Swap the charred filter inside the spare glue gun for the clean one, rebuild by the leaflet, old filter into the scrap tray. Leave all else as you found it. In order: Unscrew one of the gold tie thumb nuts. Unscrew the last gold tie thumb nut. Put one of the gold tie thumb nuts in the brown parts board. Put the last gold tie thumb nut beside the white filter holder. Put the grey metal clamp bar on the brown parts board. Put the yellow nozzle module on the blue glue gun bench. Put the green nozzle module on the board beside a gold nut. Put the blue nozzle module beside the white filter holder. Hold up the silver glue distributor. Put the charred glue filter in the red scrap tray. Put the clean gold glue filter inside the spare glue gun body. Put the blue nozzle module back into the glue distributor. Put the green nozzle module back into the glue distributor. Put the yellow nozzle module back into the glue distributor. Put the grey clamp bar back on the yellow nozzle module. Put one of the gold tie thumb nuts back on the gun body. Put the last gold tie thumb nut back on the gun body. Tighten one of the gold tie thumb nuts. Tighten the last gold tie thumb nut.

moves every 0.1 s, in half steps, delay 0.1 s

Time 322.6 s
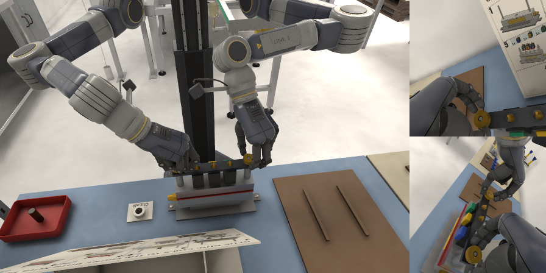C544 R480612344501600500599499512030t515524624i523569625m506569625r490540566l479540559e396568391 L523611348500600499443500582030t515475624i524431625m507431625r490459564l478461558e584558402

R501496502500402500500t500505500i500496500m500495500 L501500504502404499500t500496500i500504500m500504500r500501501l500500501
R501496502500420500500 L501498504500420500500r500501501
R501496502499446502500t500505500i500495500m500495500 L501498504500446500500t500501500i499504500m500504500
R501498504498476501500t500501500i500495500m500495500e532492488 L501498504501476498500i499505500m500504500e473426493
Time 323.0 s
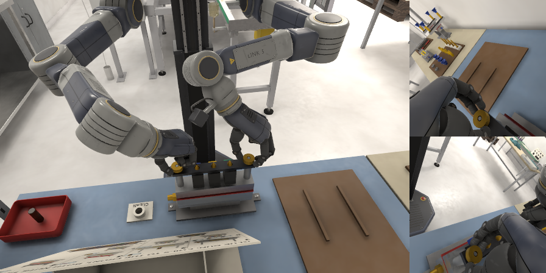C544 R480611344501600501571498571023t515527624i524566625m506565625r490540566l479540559e415566381 L523611348500600500404500530025t515474624i524434625m507434625r490460566l478461559e567559394

Ri500499500m500499500 Lm500504500
Rt501510497i499497499m500496498r500500499 Li500505500m500505500
Rt502521494i499493497m499493496r500500497l500500497 Li501500500m499500500
Rt503527491i499489496m499489495 Lt500490498i499505498m499504498r500500499l501500499
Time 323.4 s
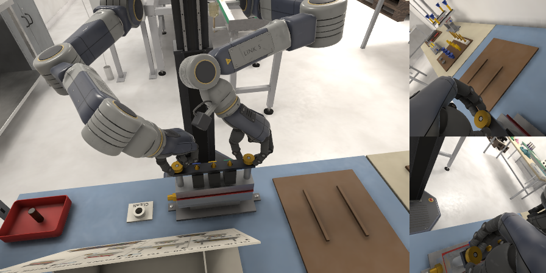C544 R480611344501600500567499575021t514528624i523564625m506563625r490540565l479540559e418566380 L523611349501600500403501524024t515476624i524437626m507437626r490460566l478461560e563550393

Rt503525491r500500497 Lt501480495i498509497m499508496r500500497l501500497
R499498504499524502500i498488496m500488495r500500497l501500498 L498500501499526502500t502474492i498512496m500511495e512476508
R499498504499568502500l501501498e433512523 L499500502499568502500t502477492m500511495r500500497e542458520
R499498504500598500500r500500497l501501498 L499500504500596500500t502477492i498513496m500512495r500500497l501500498
